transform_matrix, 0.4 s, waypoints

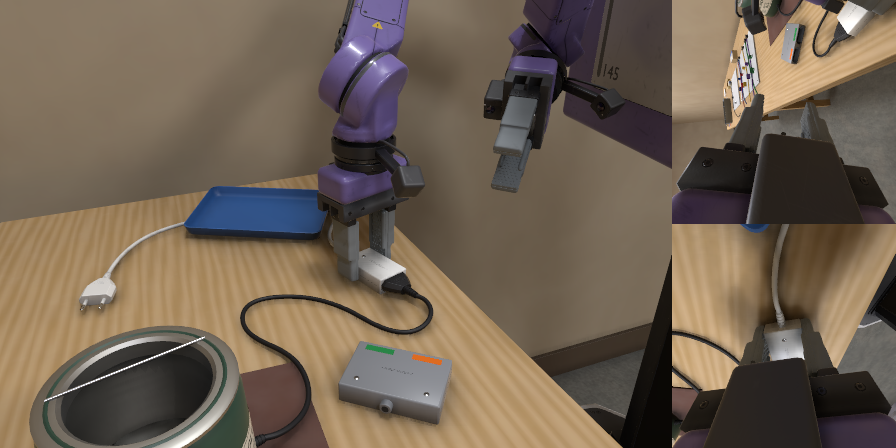R 473 42 15, 0 0 -100, -88 -48 0, 39. L 322 75 137, 51 73 -45, -22 -40 -89, 46. Camera 579 595 344, -12 -89 -45, -99 15 -3
right matrix: 0.483 -0.876 0.000 0.473 -0.876 -0.483 0.003 0.042 -0.002 -0.001 -1.000 0.015; gripper: 0.039
left matrix: 0.831 -0.216 0.512 0.322 -0.554 -0.400 0.730 0.075 0.047 -0.891 -0.452 0.137; gripper: 0.046

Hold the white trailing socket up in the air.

right matrix: 0.498 -0.867 -0.010 0.471 -0.867 -0.498 -0.006 0.040 0.000 0.011 -1.000 0.024; gripper: 0.029
left matrix: 0.826 -0.212 0.523 0.324 -0.562 -0.384 0.732 0.074 0.045 -0.899 -0.437 0.135
